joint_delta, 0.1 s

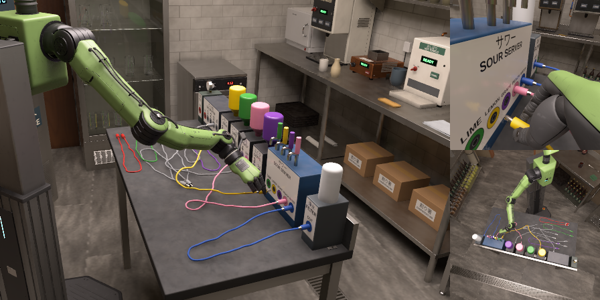R joints -4 51 65 -67 135, 339 -711 78, 34 -36 -87, -57 -81 12, 5, tips 17 31 124, 16 58 126, 7 45 63, -10 43 56. Torso joints 858. Base. Camera -892 -1214 845, 80 43 -42, 48 -87 4

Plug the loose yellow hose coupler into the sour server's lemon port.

R474513513534441495t500511497i502489496m500500500r500500500 B500500500
